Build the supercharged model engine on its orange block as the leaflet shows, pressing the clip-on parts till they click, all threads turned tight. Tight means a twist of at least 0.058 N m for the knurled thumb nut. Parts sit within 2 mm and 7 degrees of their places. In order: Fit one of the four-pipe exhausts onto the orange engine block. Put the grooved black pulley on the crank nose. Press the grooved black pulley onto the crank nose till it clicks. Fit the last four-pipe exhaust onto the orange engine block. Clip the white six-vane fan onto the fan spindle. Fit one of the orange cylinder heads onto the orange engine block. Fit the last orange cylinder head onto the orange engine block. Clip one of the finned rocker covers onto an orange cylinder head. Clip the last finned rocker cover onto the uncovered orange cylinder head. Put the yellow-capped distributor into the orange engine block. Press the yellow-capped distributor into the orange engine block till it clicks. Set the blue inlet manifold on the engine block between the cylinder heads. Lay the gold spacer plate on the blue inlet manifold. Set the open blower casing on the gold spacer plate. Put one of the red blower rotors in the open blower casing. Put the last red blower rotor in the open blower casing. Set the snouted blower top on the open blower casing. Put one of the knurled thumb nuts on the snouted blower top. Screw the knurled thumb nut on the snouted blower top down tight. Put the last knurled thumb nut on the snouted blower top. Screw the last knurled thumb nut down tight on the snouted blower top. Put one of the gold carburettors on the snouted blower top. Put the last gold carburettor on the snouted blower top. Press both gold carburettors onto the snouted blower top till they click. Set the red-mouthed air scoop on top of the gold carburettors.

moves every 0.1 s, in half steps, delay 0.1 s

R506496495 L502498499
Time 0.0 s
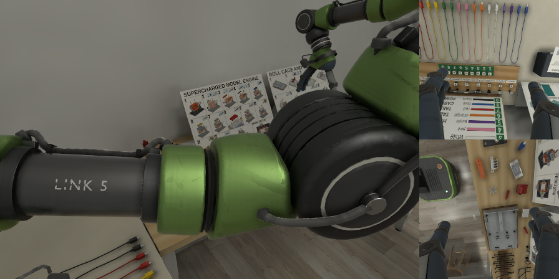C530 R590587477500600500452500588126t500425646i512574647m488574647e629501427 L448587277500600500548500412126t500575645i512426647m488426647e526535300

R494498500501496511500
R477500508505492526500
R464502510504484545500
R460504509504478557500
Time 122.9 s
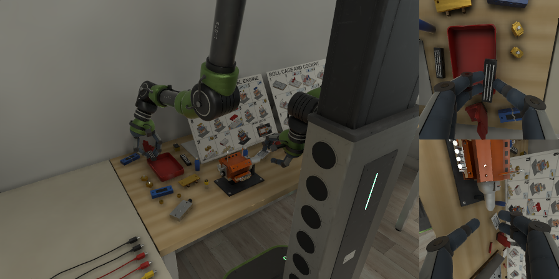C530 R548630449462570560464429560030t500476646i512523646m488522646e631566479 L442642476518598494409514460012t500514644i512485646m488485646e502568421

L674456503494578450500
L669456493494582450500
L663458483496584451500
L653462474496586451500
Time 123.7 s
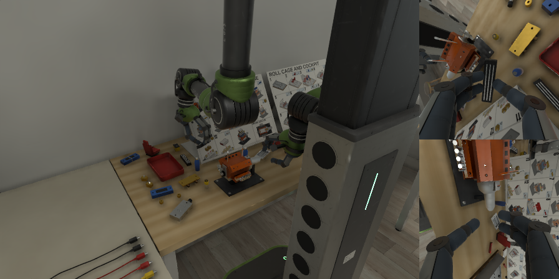C530 R548630449462570560464429560030t500476646i512523646m488522646e631566478 L492629472543580458426558534012t500514644i512485646m488485646e513569410

L597502445501572463500t500475487
L575518449502550473500
L548524458
L527520472500512492500
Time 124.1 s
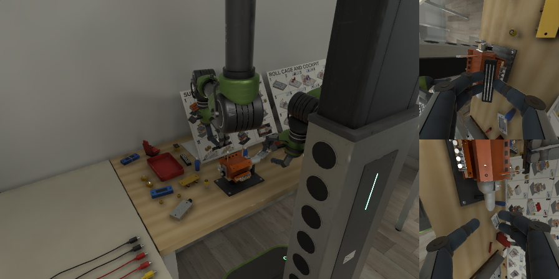C530 R549630449462570560464429560030t500476646i512523646m488522646e631566479 L507628464537572442458569558012t500514644i512485646m488485646e515569403

hold
hold
hold
hold
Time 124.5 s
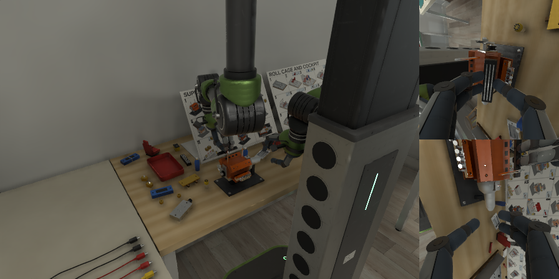C530 R548630449462570560464429560030t500476646i512523646m488522646e631566479 L510631461537571440463571560012t500514644i512485646m488485646e515569400

L501504498495498496500
L499508498489500495500
L499508498489500495500
L501506498
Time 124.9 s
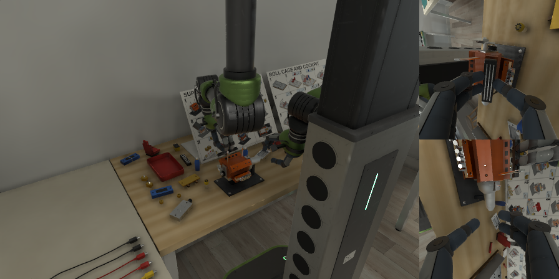C530 R549630449462570560464429560030t500476646i512523646m488522646e631566479 L510632461538568438464573558012t500514644i512485646m488485646e515569401

L503506497
L506506493
hold
L502504494
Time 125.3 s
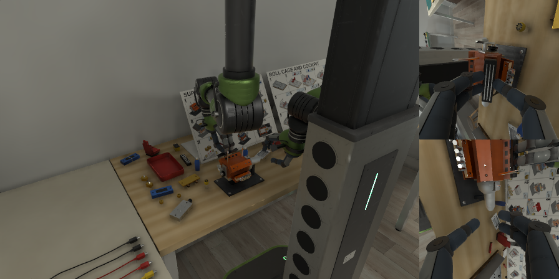C530 R548630449462570560464429560030t500476646i512523646m488522646e631566479 L511633460539566436465575556012t500514644i512485646m488485646e515569403

Lt500476488i500524488m500524488
hold
L499500498
L501498496
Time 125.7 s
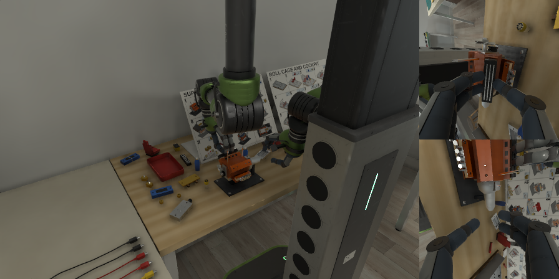C530 R549630449462570560464429560030t500476646i512523646m488522646e631566479 L511633460539566436465575556012t500514644i512485646m488485646e515569403

hold
L503500497
L503502497
L504504495
hold
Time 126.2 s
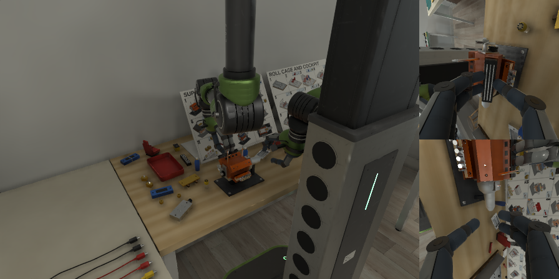C530 R548630449462570560464429560030t500476646i512523646m488522646e631566479 L511633460539566436465575556012t500515644i512485646m488485646e515569402

hold
L501502498
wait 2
L504506495
L505510491
L508514488
L509516484
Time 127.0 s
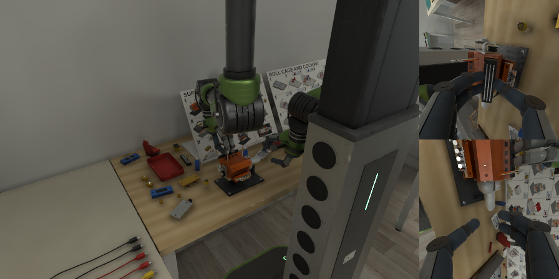C530 R549630449462570560464429560030t500476646i512523646m488522646e631566479 L511634459539567436465575557012t500514644i512485646m488485646e515569402

L509516484
Lt500474485i500522490m500522490
hold
hold
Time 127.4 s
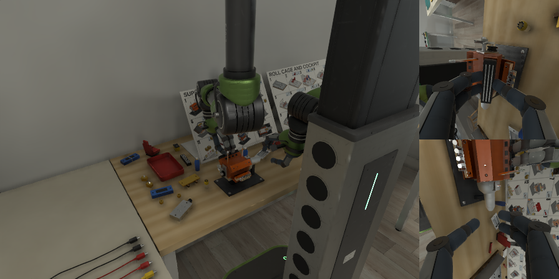C530 R548630449462570560464429560030t500476646i512523646m488522646e631566479 L512634459539567436465575557012t500512643i512483646m488483646e515569402

L505506489
L502500492
L501496496
L501494498
hold
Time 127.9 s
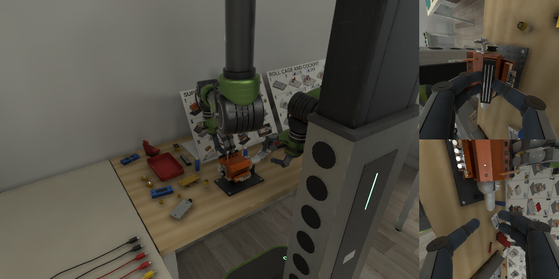C530 R548630449462570560464429560030t500476646i512523646m488522646e631566479 L511634459539566436465575556012t500512642i512483646m488483646e515569402

hold
L501498498
hold
hold
Lt500488495i500512496m500512496
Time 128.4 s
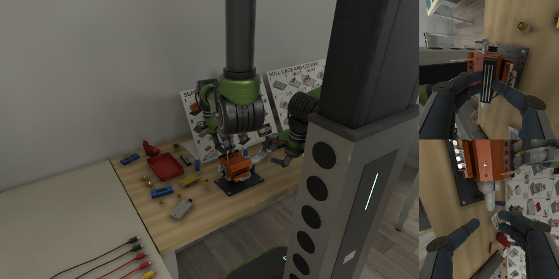C530 R548630449462570560464429560030t500476646i512523646m488522646e631566478 L511634459539566436465575557012t500512642i512483646m488483646e515569402

Lt500501500i500501500m500501500
Lt500501500i500499500m500499500
Lt500502500i500497500m500497500
Lt500502500i500496500m500496500
Lt500509501i500492500m500492500
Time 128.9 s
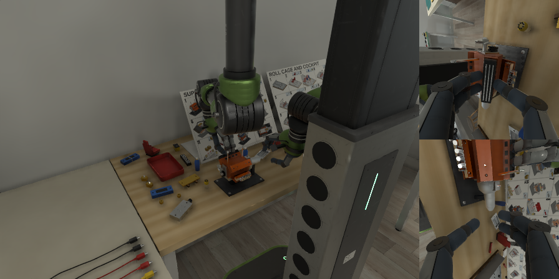C530 R549630449462570560464429560030t500476646i512523646m488522646e631566479 L511634459539566436465575557017t500515643i512481646m488481646e515569402

Lt500522502i500484500m500484500
Lt500528502i500478500m500478500
L500500500t500527501i500476500m500476500
Lt500522500
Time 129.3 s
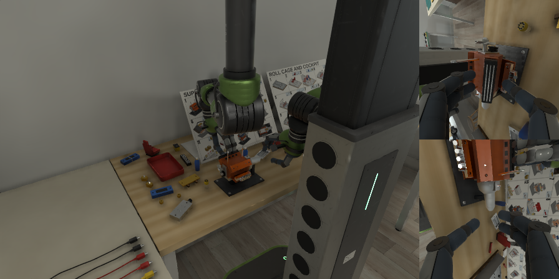C530 R548630449462570560464429560030t500476646i512523646m488522646e631566479 L511634459539566436465575556049t500532645i512466647m488466647e515569402

Lt500524500
Lt500526499
Lt500529499
Lt500531497
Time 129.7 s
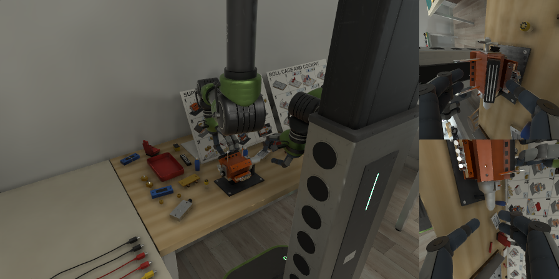C530 R549630449462570560464429560030t500476646i512523646m488522646e631566478 L512633458539566436465575556070t500537645i512450647m488450647e515569402

Lt500534496
Lt500536495
Lt500538494
Lt500540493
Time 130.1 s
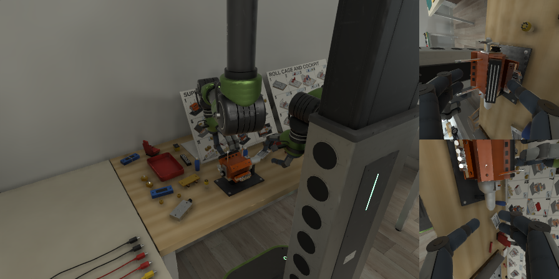C530 R549630449462570560464429560030t500476646i512523646m488522646e631566478 L512632458539566436465575556072t500539645i512450647m488449647e515569401

Lt500542492
Lt500543491
Lt500544491
Lt500543491
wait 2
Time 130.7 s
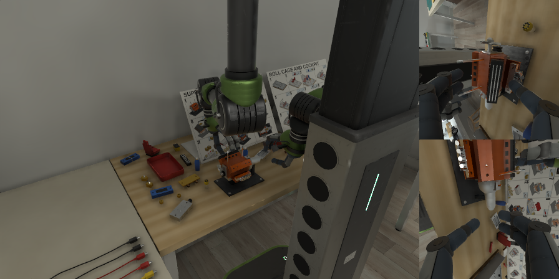C530 R549630449462570560464428560030t500476646i512523646m488522646e631566478 L512632458539566436465575556075t500541645i512450647m488449646e515569401

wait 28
L489506516
L482494526
L477474543502492501500
L475450565505478504500
L479432586510456509500
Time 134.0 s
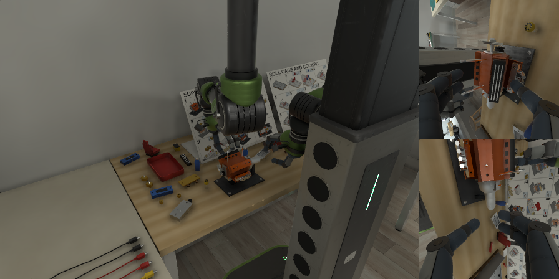C530 R549630448462570560464428560030t500476646i512523646m488522646e631566478 L511630460540566436465575555086t500552646i512450647m488449646e515569402

L501428573508436509500t500498500
L516430565508420509500t500476506
L524434559510410507500t500474507
L522440559511406505500
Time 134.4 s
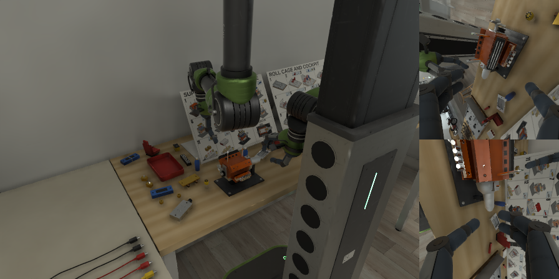C530 R548630450462570560464429560030t500476646i512523646m488522646e630566479 L511620473555570455445571544097t500563643i512450647m488449646e514570407

L517444563510406503500t500493501
L507448569510406501500
L498450570509406498500
L490452568509404496500
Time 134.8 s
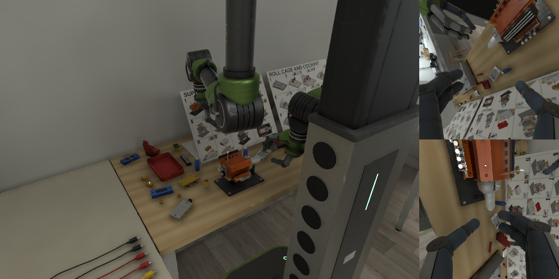C530 R549630449462570560464429560030t500476646i512523646m488522646e631566478 L514611483567573490428568515086t500552645i512450647m488449646e515569405

L485452566510404495500
L475452564510404493500
L467452561509406490500
L460454557509406490500
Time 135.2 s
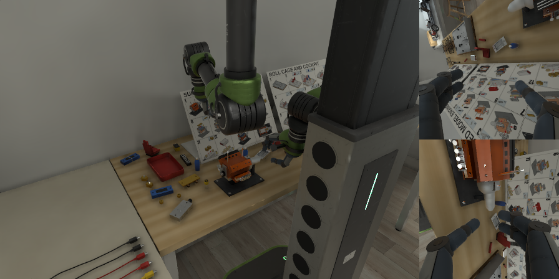C530 R548630449462570560464429560030t500476646i512523646m488522646e631566479 L511603495564571529431570482086t500552645i512450647m488449646e515569403

L453456555510406488500
L446458549510406486500
L440460543509406484500
L434462535509406484500
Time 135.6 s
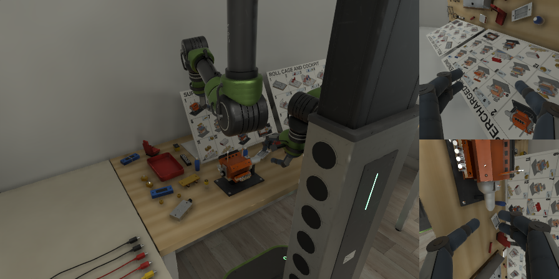C530 R548630449462570560464429560030t500476646i512523646m488522646e631566479 L504597504546565560452575455086t500552645i512450647m488449646e516569401

L429466529509406482500
L425468522509406482500
L423472515510406480500
L421476508511408478500
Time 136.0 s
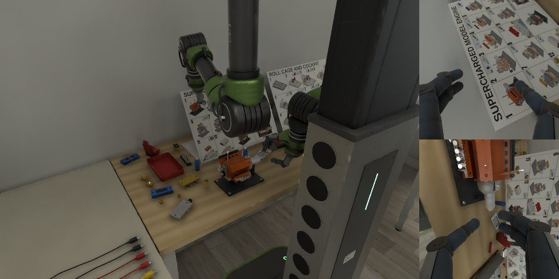C530 R548630449462570560464429560030t500476646i512523646m488522646e631566479 L490591510513558580490581443086t500552645i512450647m488449646e517569399

L421480500511408476500
L421486491510408474500
L423490484510408472500
L425496478510408472500
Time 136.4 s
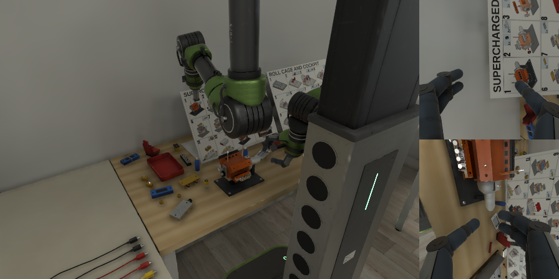C530 R548630449462570560464429560030t500476646i512523646m488522646e631566479 L477588510480555581528583451086t500552645i512450647m488449646e518569398

L429502471511410470500
L433506466511410470500
L438512461511410468500
L443518458511410468500
